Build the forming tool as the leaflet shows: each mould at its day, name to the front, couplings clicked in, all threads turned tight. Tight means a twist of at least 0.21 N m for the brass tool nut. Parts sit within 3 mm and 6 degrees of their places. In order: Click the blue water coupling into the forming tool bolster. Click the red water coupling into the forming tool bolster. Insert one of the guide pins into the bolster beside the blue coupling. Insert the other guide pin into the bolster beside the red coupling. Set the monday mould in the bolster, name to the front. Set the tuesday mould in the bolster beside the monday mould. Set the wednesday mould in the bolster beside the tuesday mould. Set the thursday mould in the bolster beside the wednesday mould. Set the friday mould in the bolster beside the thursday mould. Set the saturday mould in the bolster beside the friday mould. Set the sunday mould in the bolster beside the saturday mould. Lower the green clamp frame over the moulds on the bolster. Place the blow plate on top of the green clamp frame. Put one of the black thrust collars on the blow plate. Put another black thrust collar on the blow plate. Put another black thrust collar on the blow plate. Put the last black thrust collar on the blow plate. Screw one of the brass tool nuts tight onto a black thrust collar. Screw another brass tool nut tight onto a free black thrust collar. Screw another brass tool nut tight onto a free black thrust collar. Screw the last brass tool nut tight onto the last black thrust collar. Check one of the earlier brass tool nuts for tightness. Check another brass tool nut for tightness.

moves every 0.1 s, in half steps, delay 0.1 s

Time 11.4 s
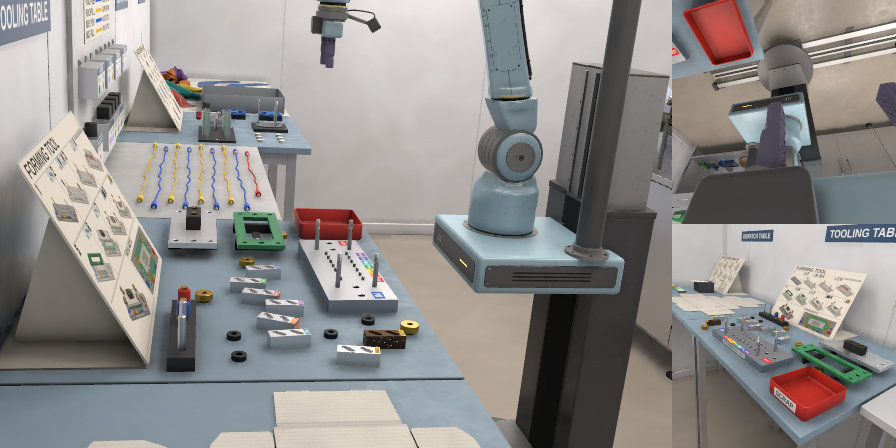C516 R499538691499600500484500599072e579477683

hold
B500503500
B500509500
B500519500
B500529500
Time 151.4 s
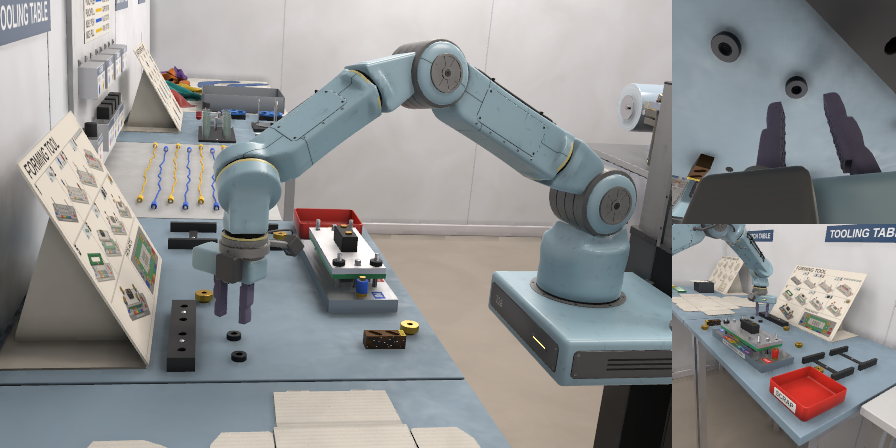C516 R474614510499600499415500552032e535527551

R501528498
R500520500
R499512502
R496508502
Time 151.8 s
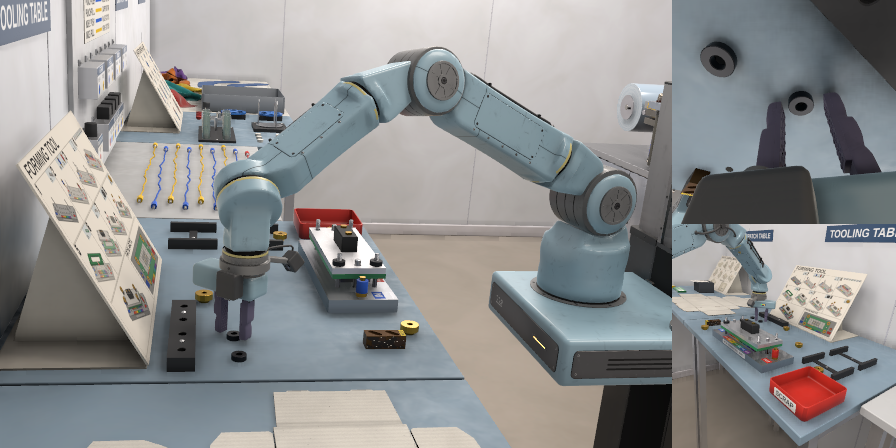C516 R474619510499600499415500552032e534530551

R496504502
hold
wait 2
R500498500500500500468
hold
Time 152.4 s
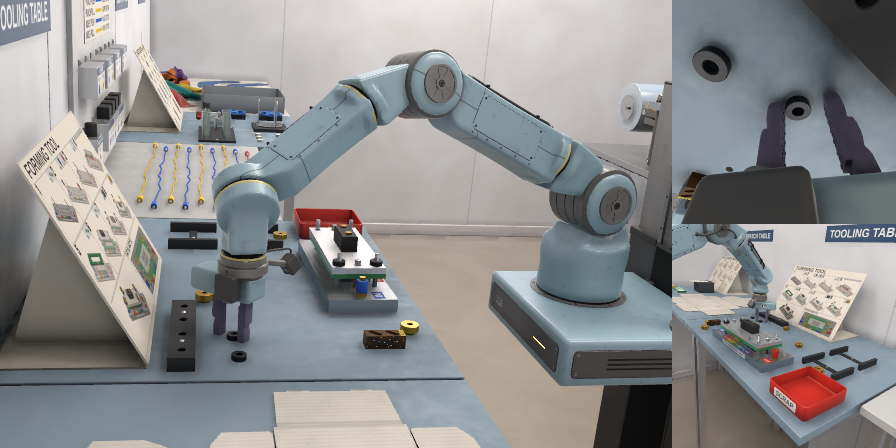C516 R474619510499600499415500552032e534530551

R500500500
hold
hold
hold
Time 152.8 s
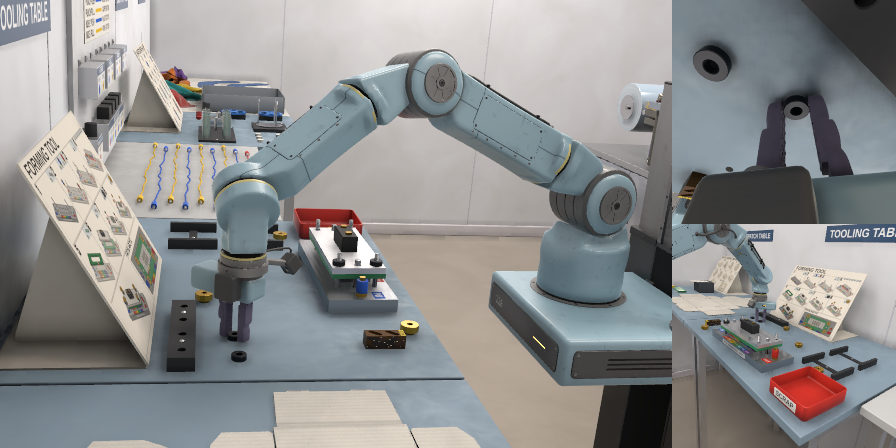C516 R474619510499600499415500552020e534530551

hold
hold
R502494501
R502480501
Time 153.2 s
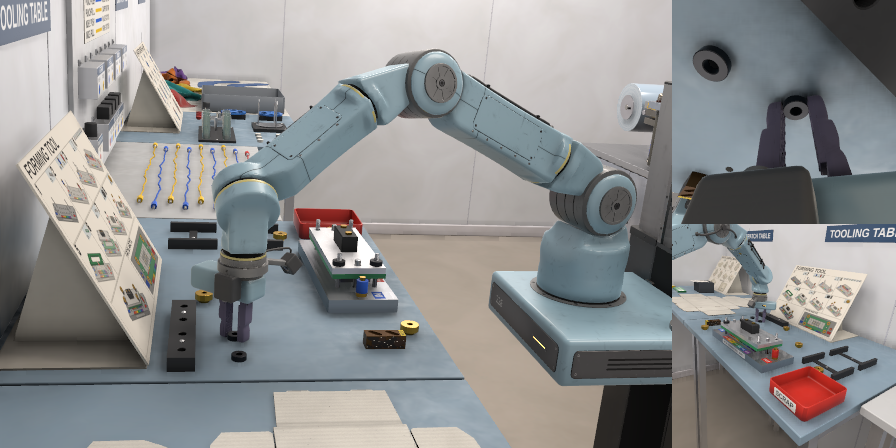C516 R474619510499600499415500552019e534530551

R502458511
R508442527
R515436549
R522442571
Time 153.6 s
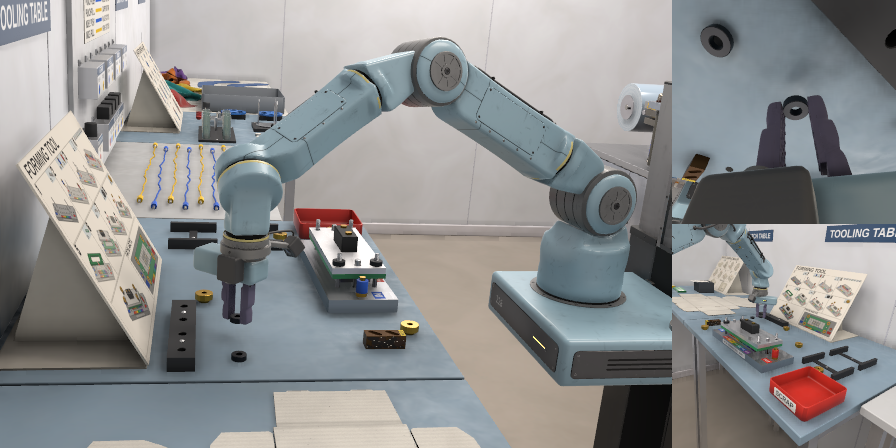C516 R475609514499600499415499552019e538521556

R526454586
R527464594
R528474600
R528484600
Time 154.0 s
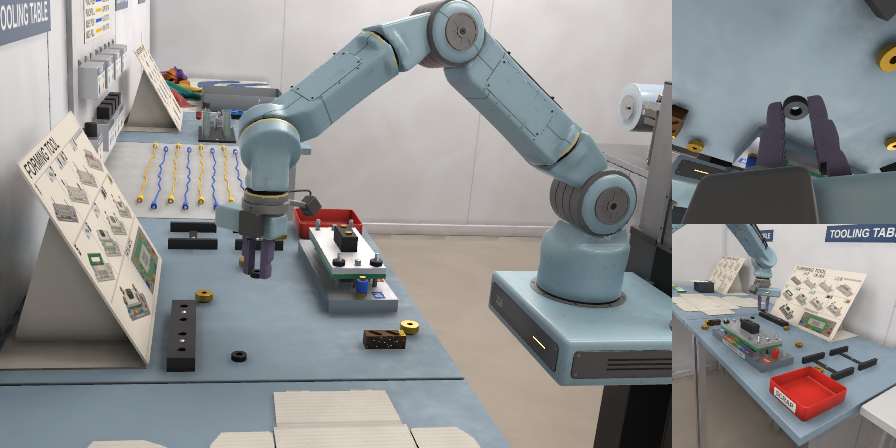C516 R481600533499600499415499552019e544508569

R530488601
R531490599
R529492598
R528492600
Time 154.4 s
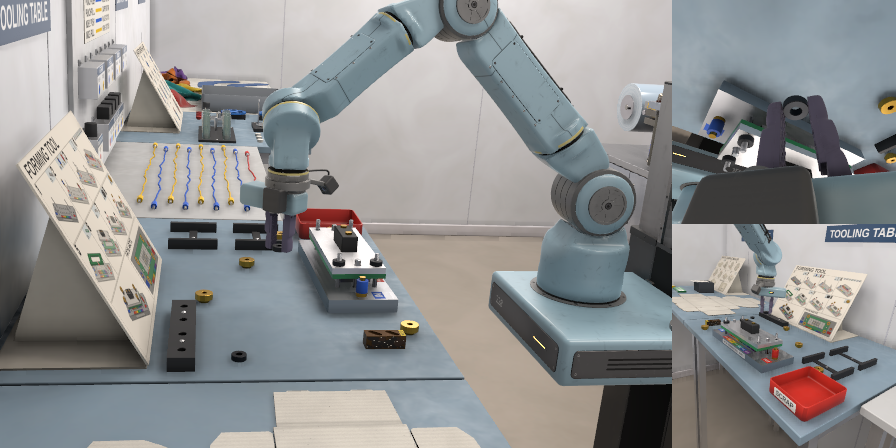C516 R487597555499600499415499552019e551499581

R528492600
R530490601
R532492602498500499500
R530492601
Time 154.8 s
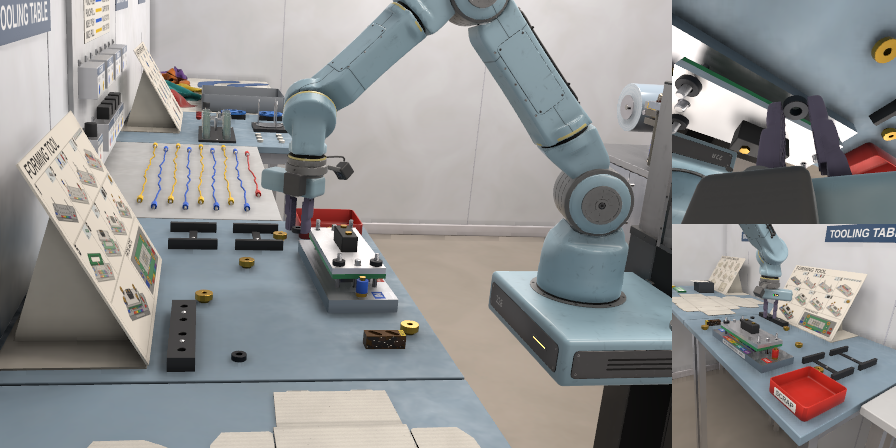C516 R494596577499600499415499552019e558494592

R527494594
R526498586
R518506569
R511516544
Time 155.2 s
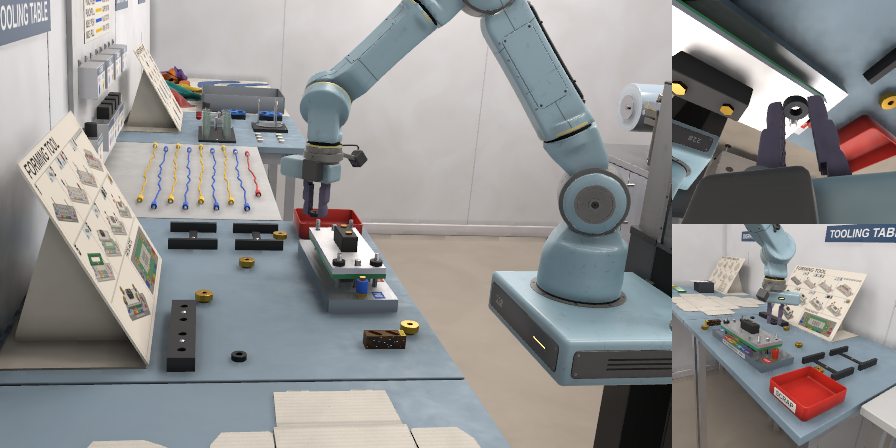C516 R500595596499600499415500552019e563492600

R507516522
R503508507
hold
hold
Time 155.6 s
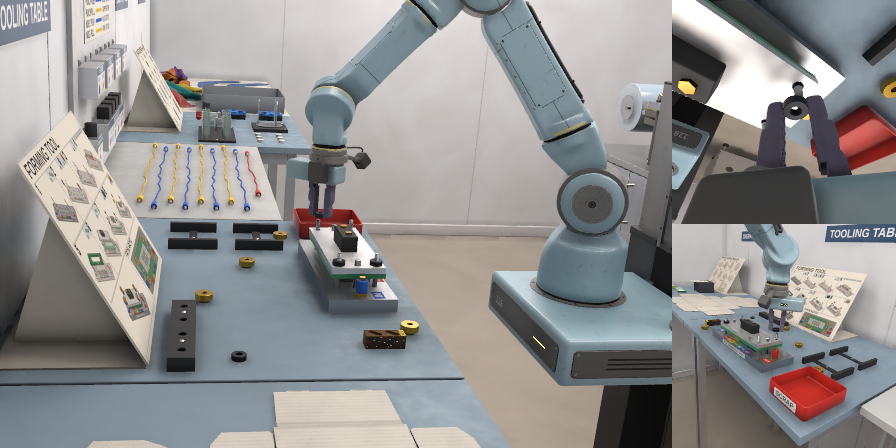C516 R501597601499600499415500552019e562492602

hold
R494500501
R491502503
R493504503502500501500
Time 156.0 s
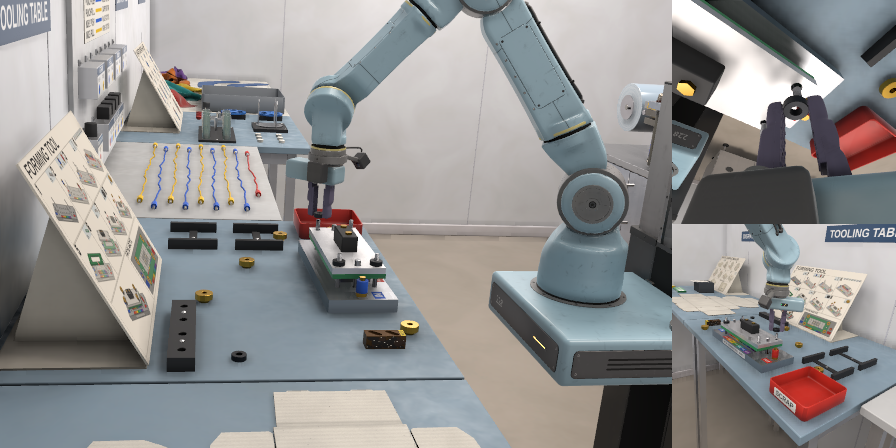C516 R500598601499600499415500552019e561493602

R499506502
R501508498
R500510500
R500510500
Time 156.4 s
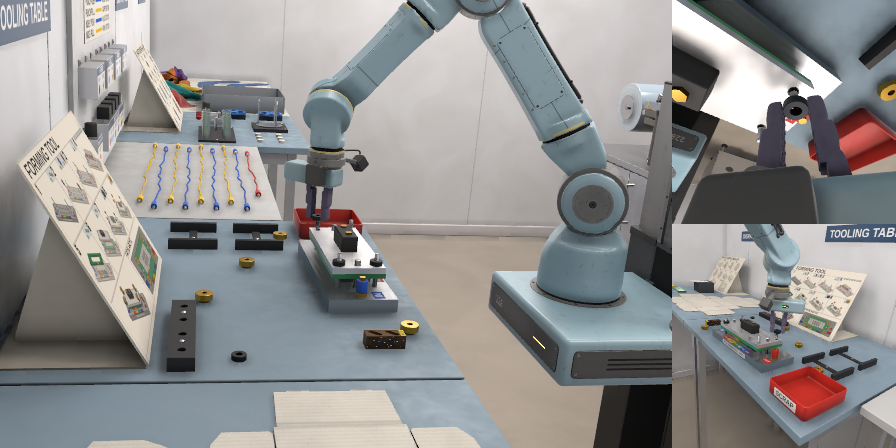C516 R500599601499600500415499552019e561493602

R500512500
R498518499
R498518499
R498514499
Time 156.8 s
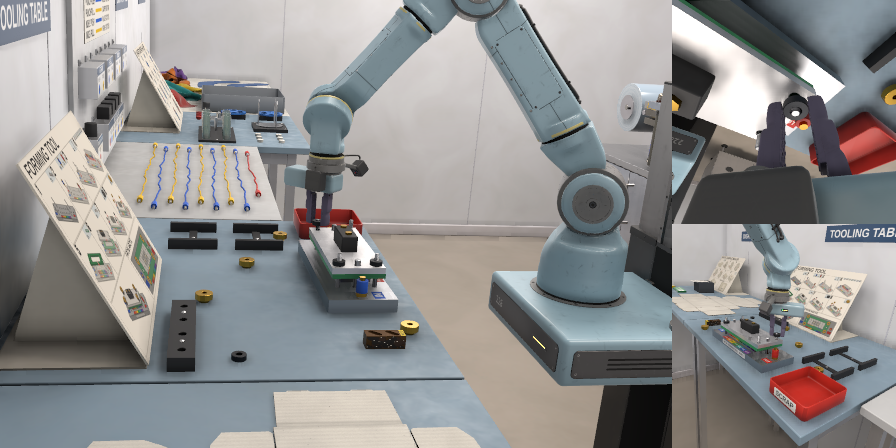C516 R500602601499600500415499552019e559494602

R498510499
R498508499
R498506499
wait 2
R500506500
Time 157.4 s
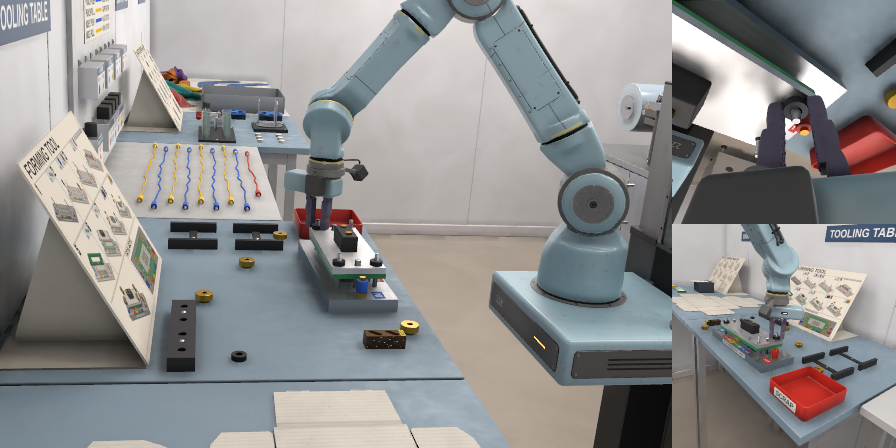C516 R500603601499600500415499552019e558495602

hold
hold
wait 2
R500502500498500499513
hold
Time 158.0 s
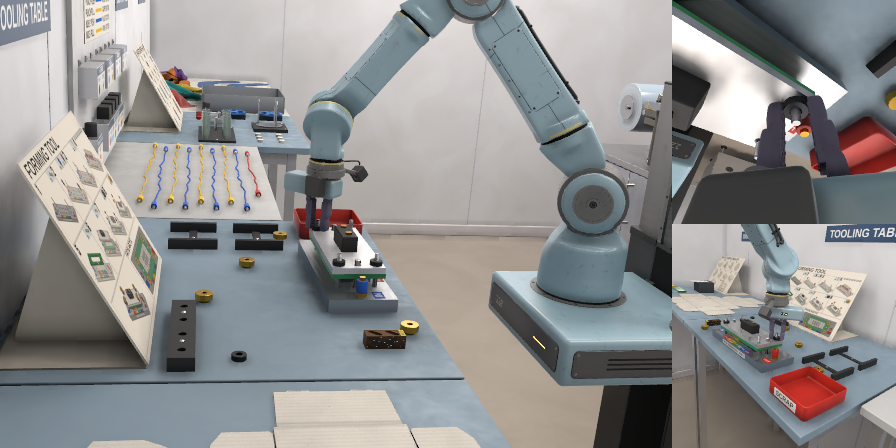C516 R500604601499600500415499552019e558495602

hold
hold
R501492498
R501480496
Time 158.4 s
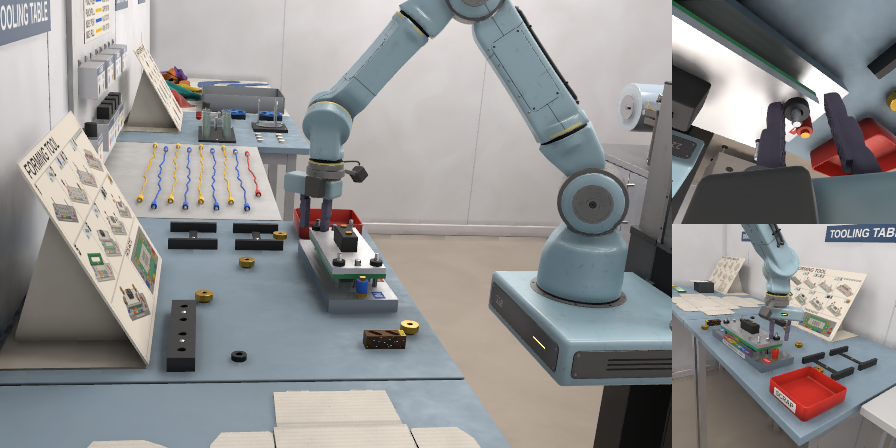C516 R500604601499600499415500552032e558495602

R499472477
R490470452
R483478425
R480492406
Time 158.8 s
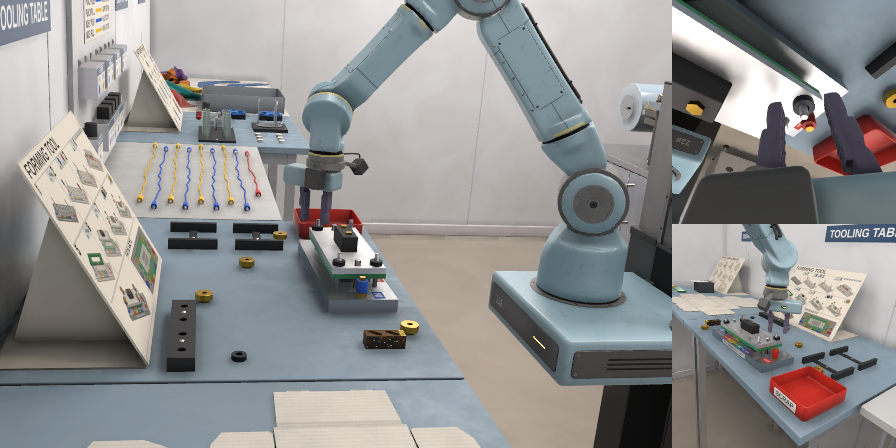C516 R499598594499600499415500552032e560493597

R478502398
R478506398
R477506396502498501500
R477506396
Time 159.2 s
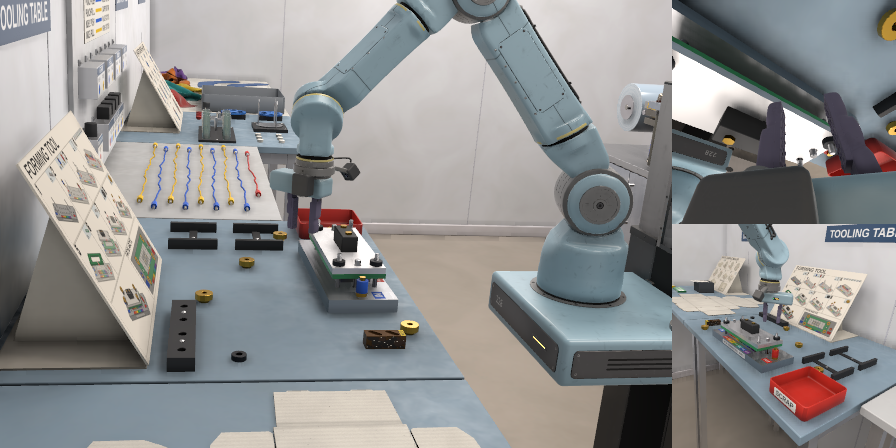C516 R494598572499600499415500552032e555496587

R477504396500500500500
R479504400
R478506398
R478506398
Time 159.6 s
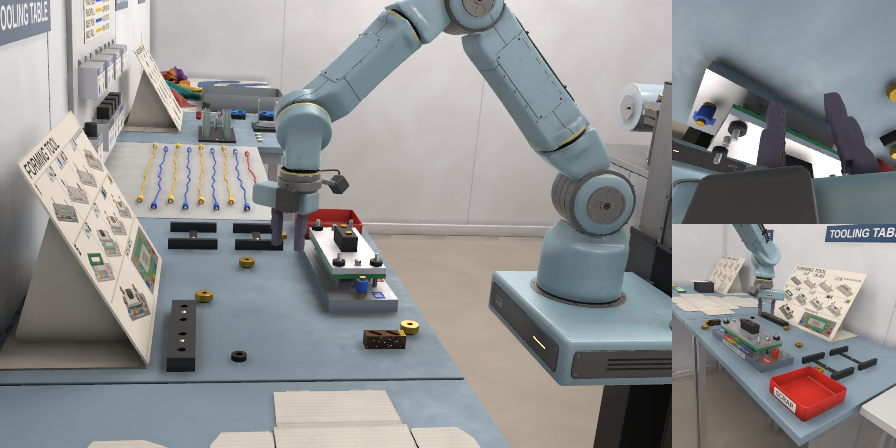C516 R489599550499600500414500552032e549502575

R477504396
R477506399
R478506398
R478506398
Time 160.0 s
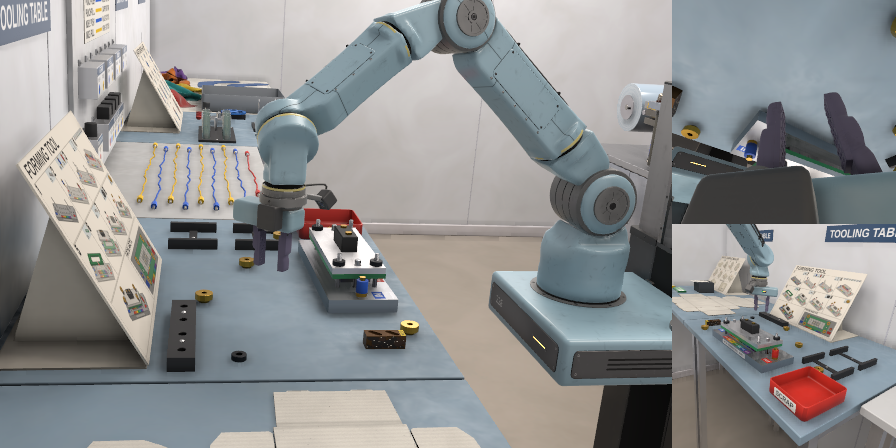C516 R484600527499600500414500552032e544510562

R478506398
R477508399500500500500
R480516406
R482528417
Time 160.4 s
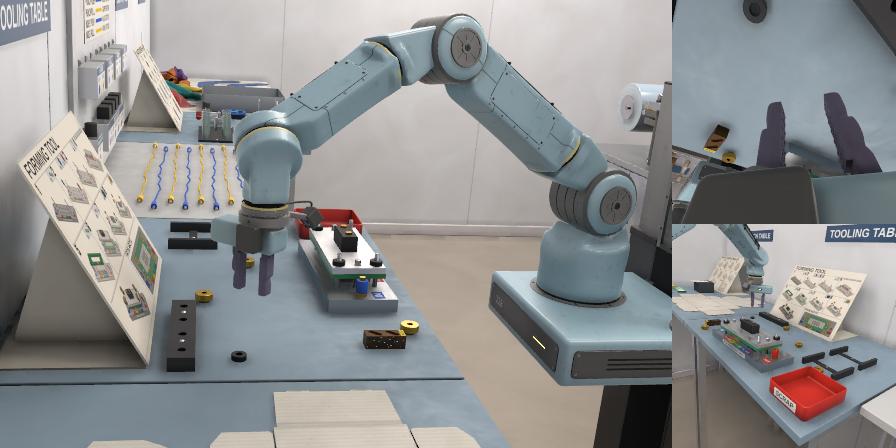C516 R479602505500600500414500552032e540522548

R486534439
R493534468
R497526491
hold
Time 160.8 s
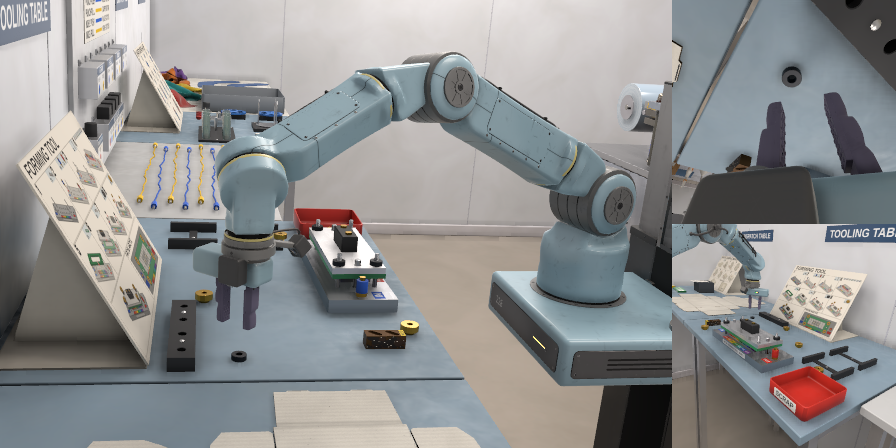C516 R477609494500600500414500552032e538532542

hold
hold
R503512499
R507524497
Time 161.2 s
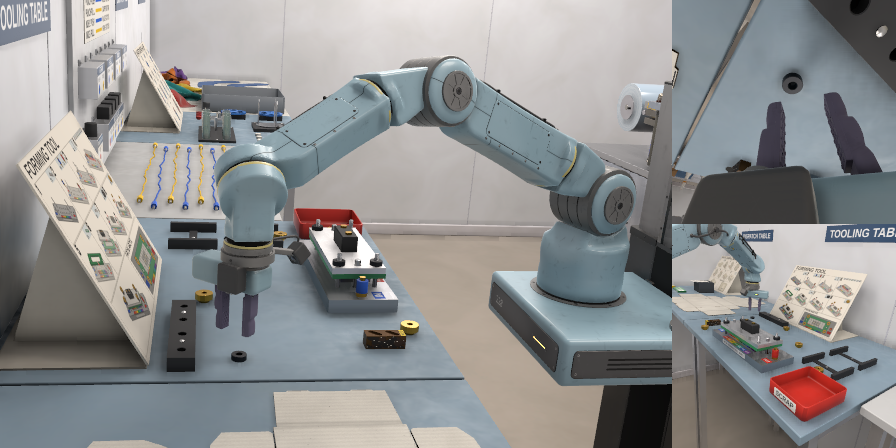C516 R477610494499600499414500552032e538532542

R507532497
R506534499
R503528499
R500518500
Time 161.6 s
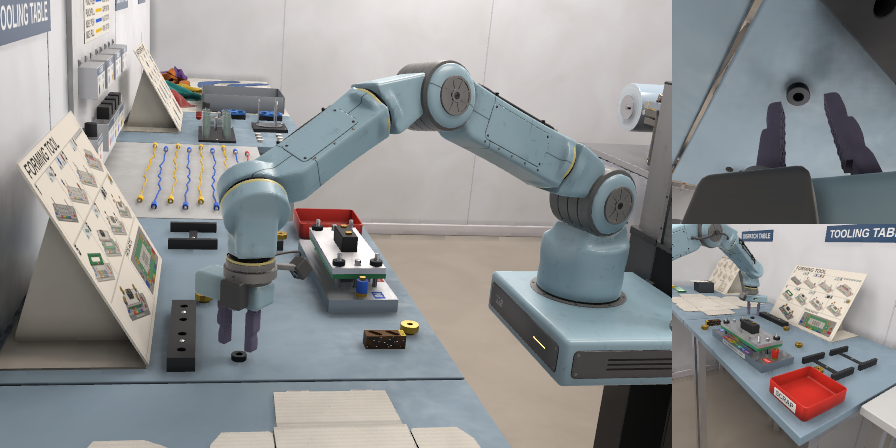C516 R478617493500600500414500552032e537534541

R499512502
R496508502
R497504501
hold
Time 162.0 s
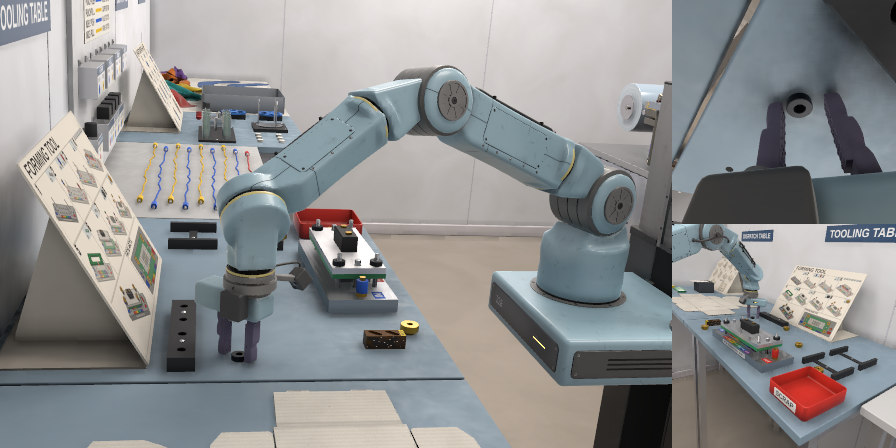C516 R478619494499600499414500552032e536535541

R500500500
hold
R500500500500500500468
hold
hold
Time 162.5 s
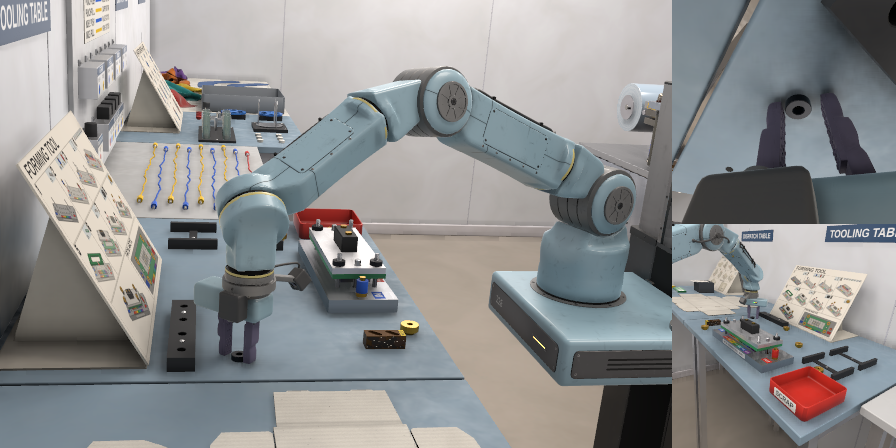C516 R478619494499600499414500552025e536535541

hold
hold
hold
R500498500
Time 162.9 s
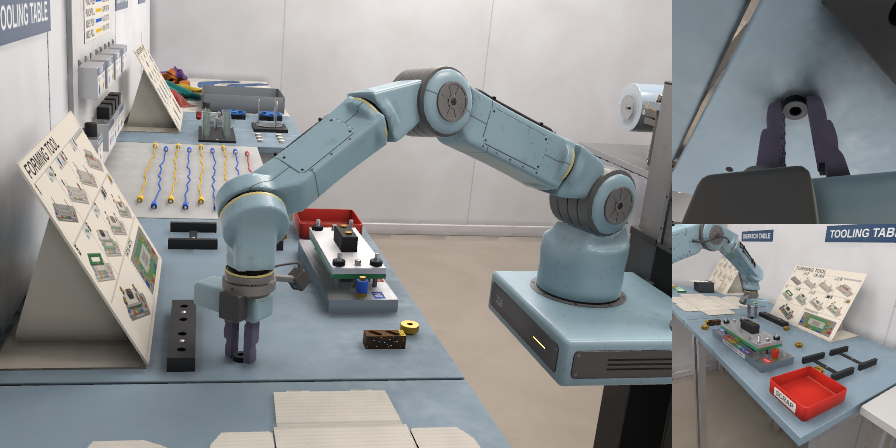C516 R478619494499600499414500552019e536535541

R501486503
R501468506
R506448519
R512436535
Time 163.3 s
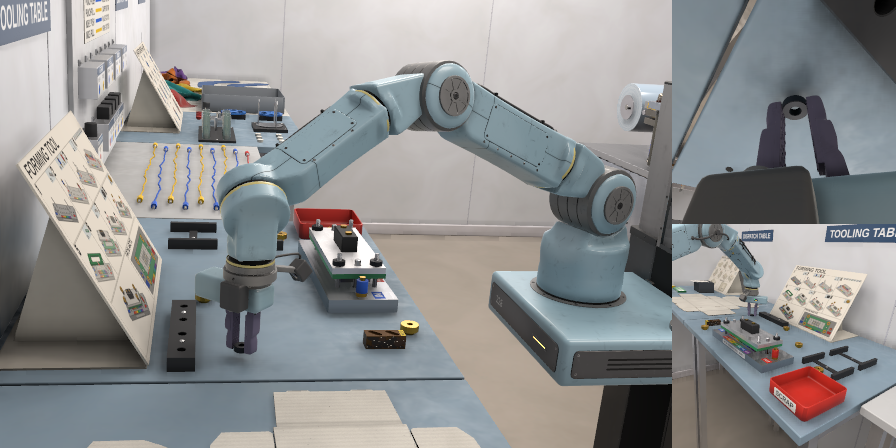C516 R478614494499600499414500552018e537533541

R521436558
R527444577
R532458590
R533468596
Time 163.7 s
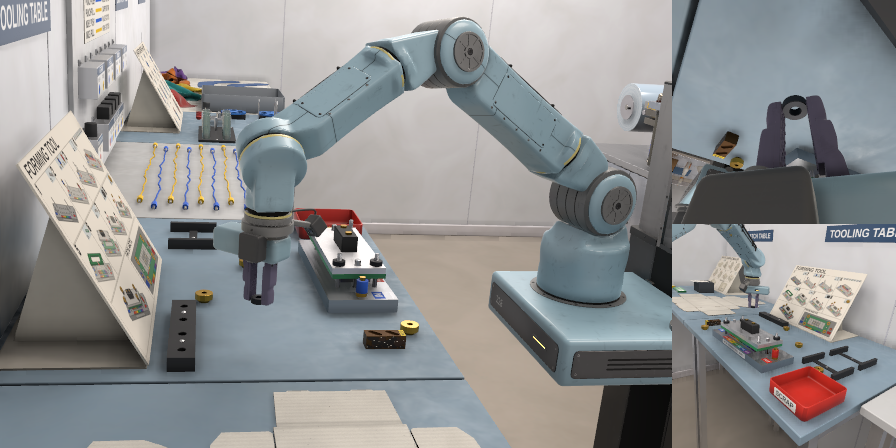C516 R483602508499600499414499552018e542518550

R533478596
R535482597
R536488600
R536490600
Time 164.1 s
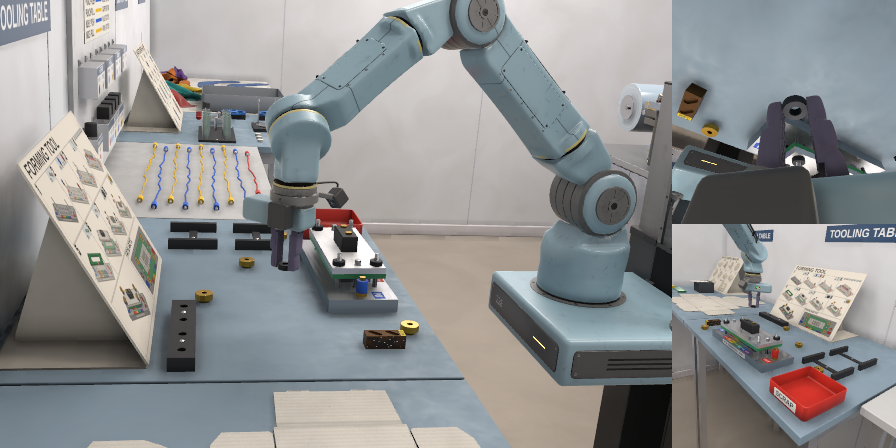C516 R491597529499600499414500552018e549504564

R536492600
R536492600
R534492599
R536490600
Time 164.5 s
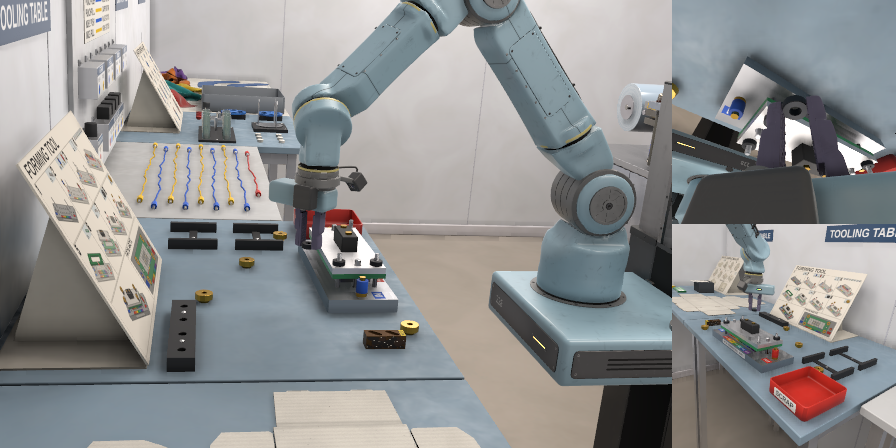C516 R498595551499600499414500552018e556496576

R536490600
R535492597
R534492599
R534492599
